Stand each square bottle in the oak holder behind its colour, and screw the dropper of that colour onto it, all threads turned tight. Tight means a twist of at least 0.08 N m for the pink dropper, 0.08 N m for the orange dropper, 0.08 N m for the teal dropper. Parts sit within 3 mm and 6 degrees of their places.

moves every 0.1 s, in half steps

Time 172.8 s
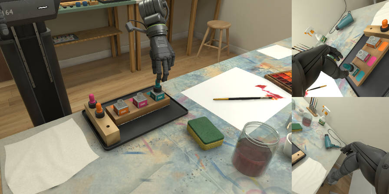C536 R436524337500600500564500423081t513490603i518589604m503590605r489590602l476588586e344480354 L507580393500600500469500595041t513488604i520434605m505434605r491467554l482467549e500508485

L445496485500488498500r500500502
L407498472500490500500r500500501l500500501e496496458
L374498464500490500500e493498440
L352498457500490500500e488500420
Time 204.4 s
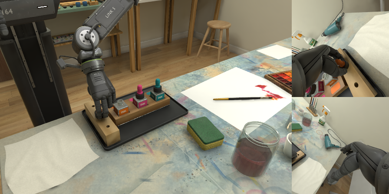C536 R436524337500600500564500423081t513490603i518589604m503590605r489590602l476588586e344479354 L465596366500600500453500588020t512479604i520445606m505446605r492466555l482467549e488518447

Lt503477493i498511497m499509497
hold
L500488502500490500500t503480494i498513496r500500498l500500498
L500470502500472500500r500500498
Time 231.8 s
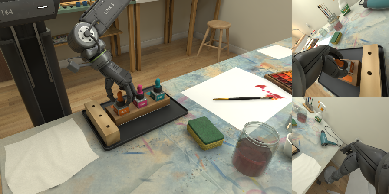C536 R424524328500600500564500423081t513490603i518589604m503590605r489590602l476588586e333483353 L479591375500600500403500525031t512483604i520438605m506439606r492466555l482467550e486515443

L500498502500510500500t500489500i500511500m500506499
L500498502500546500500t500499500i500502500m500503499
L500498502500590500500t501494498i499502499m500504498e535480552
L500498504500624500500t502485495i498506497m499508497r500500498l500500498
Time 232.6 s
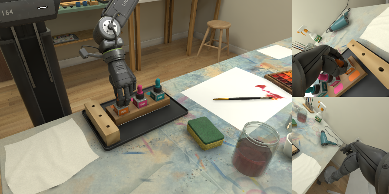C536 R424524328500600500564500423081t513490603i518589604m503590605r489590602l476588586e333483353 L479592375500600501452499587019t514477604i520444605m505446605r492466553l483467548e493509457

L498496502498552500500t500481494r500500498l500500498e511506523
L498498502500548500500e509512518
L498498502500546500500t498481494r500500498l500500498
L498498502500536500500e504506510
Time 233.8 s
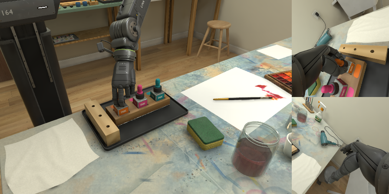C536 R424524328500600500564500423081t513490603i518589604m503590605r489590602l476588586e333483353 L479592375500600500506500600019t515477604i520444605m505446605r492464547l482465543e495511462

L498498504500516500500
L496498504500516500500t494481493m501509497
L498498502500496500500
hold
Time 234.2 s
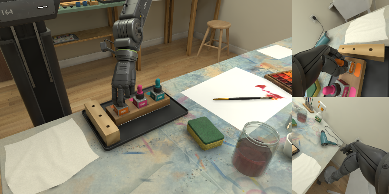C536 R424524328500600500564500423081t513490603i518589604m503590605r489590602l476588586e333483353 L479591375500600500512500599019t516477604i520444605m505446605r492464547l482465543e496511462

Lt492481493l500499500
hold
hold
Lt495489497i499506498m500505498
Lt500499500i500501500m500501500
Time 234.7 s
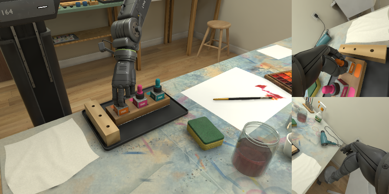C536 R424524328500600500564500423081t513490603i518589604m503590605r489590602l476588586e333483353 L479591374501600500508500600019t515477604i520444605m505446605r492464547l482465543e495511461

L498498502500502502500t500501500i500499500m500499500
Lt500501500i500498500m500498500
Lt499501500i500498500m500497500
L498494504t499502500i500497500m500497500
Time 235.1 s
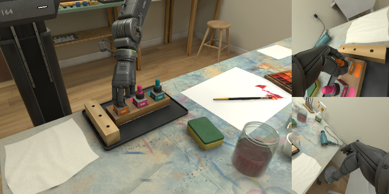C536 R424524328500600500564500423081t513490603i518589604m503590605r489590602l476588586e333483353 L479591374500600500508500600024t516479605i520442605m505444606r492464547l482465543e495511461

L498482502t498508500i500493500m500490500r500501502l500501501
L498466502t498509500i500492500m500490500r500502505l501502503
L498446502t498506500r500500504l501503504
L498428504r500500502l500501504
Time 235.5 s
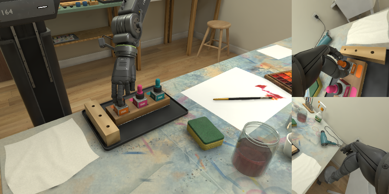C536 R424524328500600500564500423081t513490603i518589604m503590605r489590602l476588586e333483353 L479587375500600500508500600041t514487605i520434605m505434606r492466551l482467546e496508463

L500416506r500500502
L505410514l500500502
L516412539
L529414567r500500502l500500501e514464583
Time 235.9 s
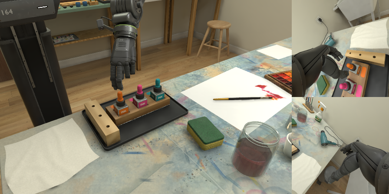C536 R424524328500600500564500423081t513490603i518589604m503590605r489590602l476588586e333483353 L480573376500600500508500600042t513488605i521433605m505433606r492466553l482467549e497502468

L542420590500500500500i499500500l500500501e515470607
L547424600e511478614
L540440588r500501502
L529456567
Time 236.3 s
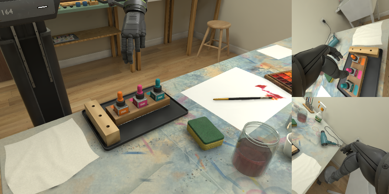C536 R424524328500600500564500423081t513490603i518589604m503590605r489590602l476588586e333483353 L487561391500600499508501600042t513488605i520433605m505433606r492466555l482467549e499498486

L518472543
L511482527
hold
L502494508
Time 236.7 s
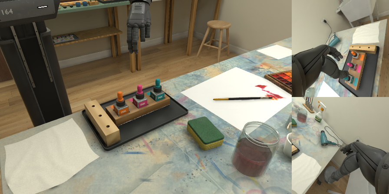C536 R424524328500600500564500423081t513490603i518589604m503590605r489590602l476588586e333483353 L490558396500600500508500600042t513488605i520433605m505433606r492467556l482467550e499498492

hold
hold
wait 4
L496498500
hold
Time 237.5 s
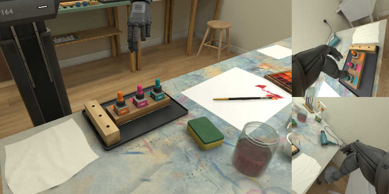C536 R424524328500600500564500423081t513490603i518589604m503590605r489590602l476588586e333483353 L490557397500600500508500600042t513488605i520433605m505433606r492467556l482467550e499498493

hold
hold
hold
hold
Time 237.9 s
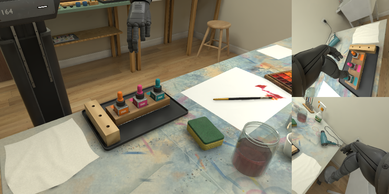C536 R424524328500600500564500423081t513490603i518589604m503590605r489590602l476588586e333483353 L490557396500600500508500600042t513488605i520433605m505433606r492467556l482467550e499498492

hold
hold
hold
hold
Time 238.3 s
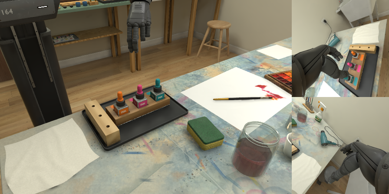C536 R424524328500600500564500423081t513490603i518589604m503590605r489590602l476588586e333483353 L490557396500600500508500600042t513488605i520433605m505433606r492467556l482467550e499498492

done
